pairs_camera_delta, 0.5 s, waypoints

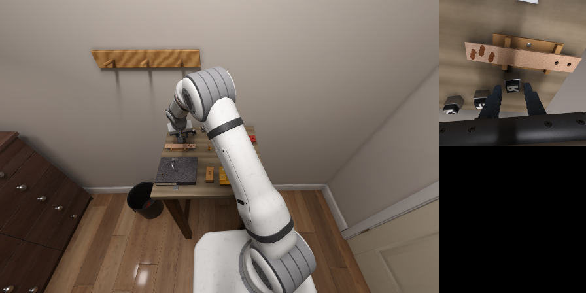R -199 -55 906, -9 37 92, -97 19 -17, 35. Camera 678, 0 -66 -75

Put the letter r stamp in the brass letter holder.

position x=+0 y=+0 z=+0 grip=-35
